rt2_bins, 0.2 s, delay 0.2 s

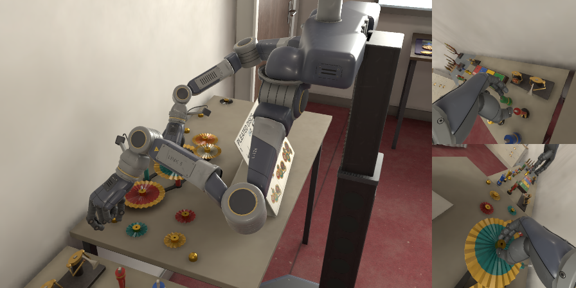R 491 30 904, 0 0 -100, -12 99 0, 16, tips 15 30 124, 24 62 126, 6 61 125, -10 43 56, -22 42 51. L 443 481 1003, 0 0 -100, -54 -84 -1, 34, tips 15 -22 125, 24 -71 125, 7 -71 125, -10 -40 66, -21 -39 60. Base. Camera -151 1166 1735, 34 -79 -50, -92 -40 0

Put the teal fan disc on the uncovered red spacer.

0 128 128 125 128 128 128 251 128 128 128 128 128 128 128 128 128 128 128 128 128 128 128 128 128 128 128 128 128 165 128 128 128 128 128 128 128 128 128 128 128 128 128 128 128 128 128 128
